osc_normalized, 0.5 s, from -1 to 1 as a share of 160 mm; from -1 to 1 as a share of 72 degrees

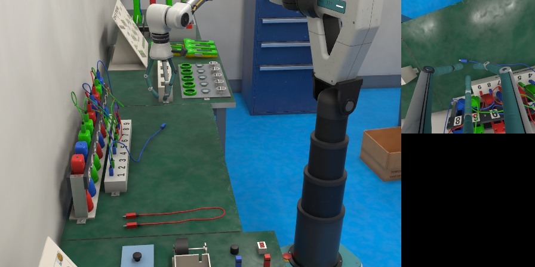R 379 -482 141, 0 1 -100, 93 37 0, 30, tips 0 -22 199, 18 11 199, -18 11 200. Base. Camera 1041 1111 863, -41 -79 -45, -89 46 0

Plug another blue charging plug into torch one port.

[-0.030, -0.109, -0.325, -0.003, -0.002, -0.428, 0.66, 0.000, 0.000, 0.000, 0.000, 0.000, 0.000, 0.000, 0.000, 0.000, 0.000, 0.000, 0.000]
